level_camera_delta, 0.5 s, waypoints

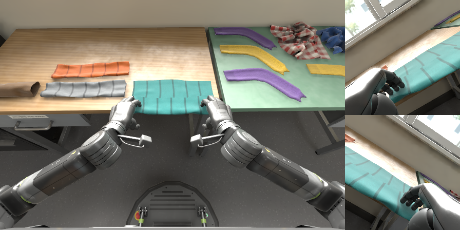R 119 491 287, -14 91 39, -1 -40 92, 64, tips 15 9 124, 21 86 125, 4 89 125, -12 86 122, -27 84 111. L -130 492 285, 13 91 40, 1 40 -92, 65, tips 15 -8 125, 21 -88 126, 4 -89 125, -13 -87 121, -26 -85 110. Base. Head 0 52. Camera 1271, 0 86 51, 100 0 0

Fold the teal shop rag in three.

R500505507523500501490t500504500i500494500m500493500r500496500l499502499 L500505506522500500491t500496500i500503500m500503500r500505500l499499499 B500500500 E499500
